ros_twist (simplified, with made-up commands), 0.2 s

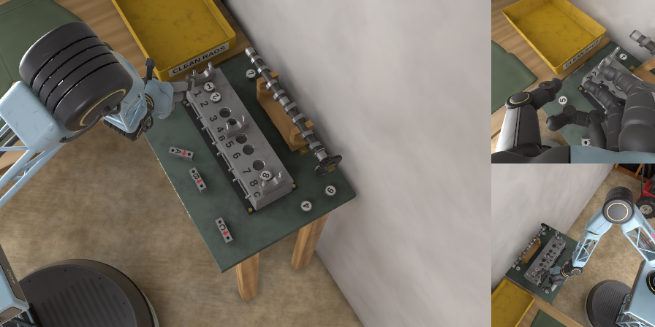R 672 280 976, 51 52 -68, 69 -72 -3, 40, tips 0 -32 176, 30 60 178, 0 31 179, -30 -25 119. Base. Camera 457 -496 2252, 20 34 -92, 85 -53 -1

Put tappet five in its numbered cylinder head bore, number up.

twist: {linear: {x: -0.055, y: 0.022, z: -0.019}, angular: {x: -0.32, y: 0.48, z: -0.41}}
gripper: {position: 0.040}
thumb: {thumb_x: 0.000, thumb_y: 0.000, thumb_z: 0.000}
index: {index_x: 0.000, index_y: 0.000, index_z: 0.000}
middle: {middle_x: 0.000, middle_y: 0.000, middle_z: 0.000}
ring: {ring_x: 0.000, ring_y: 0.000, ring_z: 0.000}
cmd_vel: {linear: {x: 0.000, y: 0.000}, angular: {z: 0.00}}
